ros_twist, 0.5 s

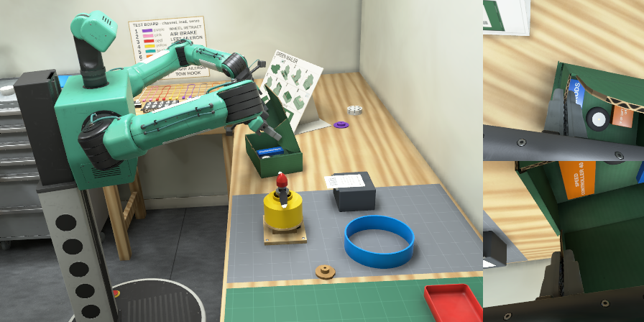R 621 -17 147, 73 -3 -68, 5 100 1, 3. L 626 190 179, 50 2 -87, 5 -100 1, 2. Base. Camera 250 -1497 809, 14 89 -44, 98 -19 -7

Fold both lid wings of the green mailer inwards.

right_twist: {linear: {x: -0.034, y: 0.001, z: -0.054}, angular: {x: 0.03, y: -0.61, z: -0.04}}
right_gripper: {position: 0.000}
left_twist: {linear: {x: -0.054, y: -0.002, z: -0.051}, angular: {x: -0.02, y: -0.58, z: 0.05}}
left_gripper: {position: 0.000}
cmd_vel: {linear: {x: 0.000, y: 0.000}, angular: {z: 0.000}}
